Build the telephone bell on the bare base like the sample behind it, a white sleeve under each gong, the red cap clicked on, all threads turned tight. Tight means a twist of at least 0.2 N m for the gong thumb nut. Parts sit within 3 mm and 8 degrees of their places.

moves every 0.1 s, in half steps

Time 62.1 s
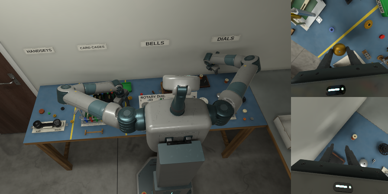C555 R644832543541587528557500418048e656730464 L457838455517598491545501589057e378740417

R644528475 L578456597502450499500
R639530475 L579456598503452500500
R631534477 L578456597502452499500
R610538481 L579454598503452500500
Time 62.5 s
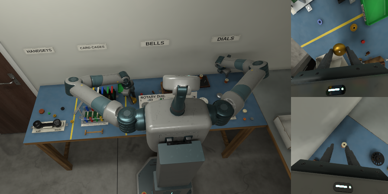C555 R667838539541587528557500418048e667733455 L470831471518598496519501598057e386739431

R583544485 L576454598502452499500
R552542489 L574456595502452499500
R525536493502500499500 L567460590502456499500e563482570
R509524495 L558464576502462499500e559482561
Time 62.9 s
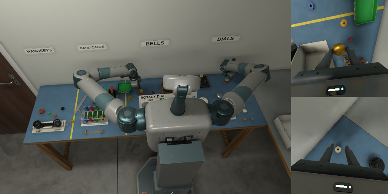C555 R676845538541587528557500418048e670737452 L482825487519598501492500600057e396737443

L548468564502468499500e554486551
L538476547500476500500
L523482532501482502500
L514490517
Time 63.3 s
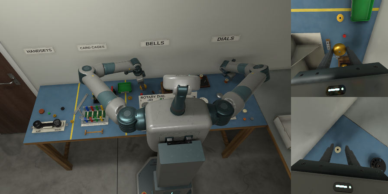C555 R676846538541587528556500417048e669738452 L488821495518598503479501598057e404735450

L506494508502494499500
L501496502502498499500
hold
hold
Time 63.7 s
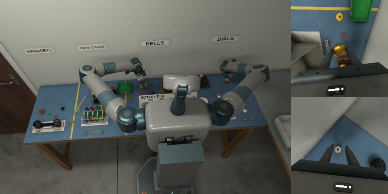C555 R676846538541587528557500418048e669738452 L489821496518598504477500597057e405735451

hold
hold
R497496497 L497498497
R495496497 L495498497
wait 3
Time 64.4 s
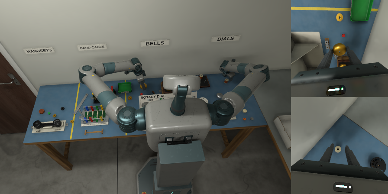C555 R675846538541587528557500418048e669738452 L488821496518598505477500597057e404735451

hold
R496508498
R493522501
R490536500
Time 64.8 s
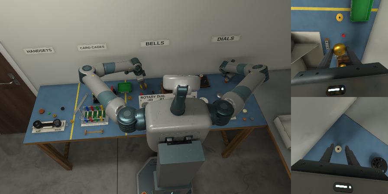C555 R675848538541587528557500418048e669739453 L488821496518598505477500597057e404735451

R490542500
R494542499
R497538497
R497526497
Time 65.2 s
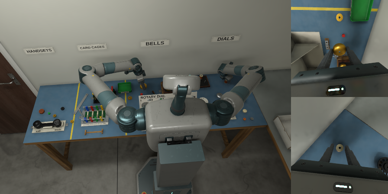C555 R674856538541587528557500418048e666743455 L488821496518598505477500597057e404735451

hold
hold
R497498497500500500460
R497496497500500500460
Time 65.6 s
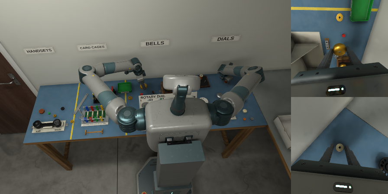C555 R674857538541587528557500418034e665744455 L488821496518598505477500597057e404735451

R499496498500500500460
R499496498500500500490
R499496498500500500490
R497496497500500500490
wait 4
R496478498
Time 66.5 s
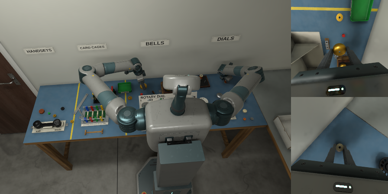C555 R674857538541587528557500418028e665744455 L488821496518598505477500597057e404735451

R486458498
R456440502
R423432506
R392434509
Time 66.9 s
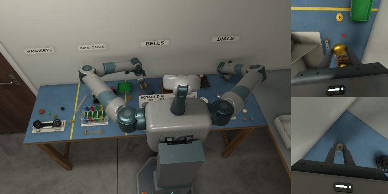C555 R669849539541587528557500418028e666740455 L489821496518598505477500597057e404735451

R378440511e454470545
R371446511
R368450511
R368452511
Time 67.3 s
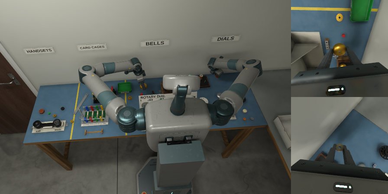C555 R648840541541587528557500417028e659735462 L488821496518598505477500597057e404735451

R369454510
R369456513
R368458511
R374466512
